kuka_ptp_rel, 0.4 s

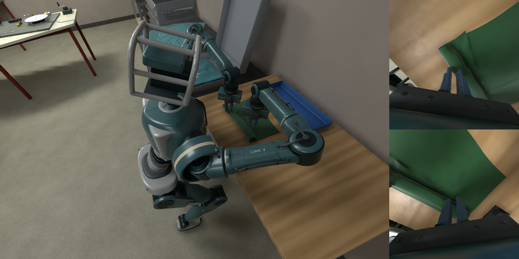R joints 109 26 -97 110 107 -87 34, 381 -55 38, 0 -2 -100, 74 -67 1, 12. L joints 126 31 -112 124 -65 73 -50, 330 91 35, -1 0 -100, 74 -68 -1, 12. Torso joints 246. Base. Camera -44 -518 710, 18 62 -76, 93 -36 -7

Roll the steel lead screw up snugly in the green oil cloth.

R: PTP_REL {A1 -1.62, A2 -0.33, A3 -0.96, A4 -1.59, A5 -1.78, A6 0.79, A7 -1.34}
L: GRIP(11.9)
